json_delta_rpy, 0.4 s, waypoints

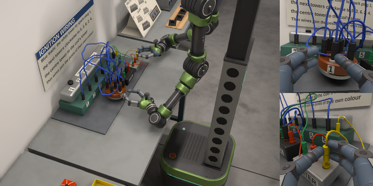R 488 -74 75, 76 65 1, 65 -76 6, 6, tips 0 -12 145, 12 10 146, -12 11 147. L 395 317 96, 98 -10 16, -10 -99 0, 28, tips 0 23 146, 12 -22 147, -12 -22 147. Base. Camera -205 1598 1420, 28 -68 -68, -93 -38 0

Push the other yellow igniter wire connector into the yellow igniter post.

{"right": {"position": {"x": -0.5, "y": -0.5, "z": -6.5}, "rotation": {"roll": -0.1, "pitch": 0.2, "yaw": 0.0}, "grip": 0.00, "thumb": {"thumb_x": 0.0, "thumb_y": 5.1, "thumb_z": -2.0}, "index": {"index_x": 0.0, "index_y": -4.2, "index_z": -1.8}, "middle": {"middle_x": 0.0, "middle_y": -5.3, "middle_z": -2.0}}, "left": {"position": {"x": 0.0, "y": -0.1, "z": 0.0}, "thumb": {"thumb_x": 0.0, "thumb_y": -0.1, "thumb_z": 0.0}, "index": {"index_x": 0.0, "index_y": 0.6, "index_z": -0.1}}}
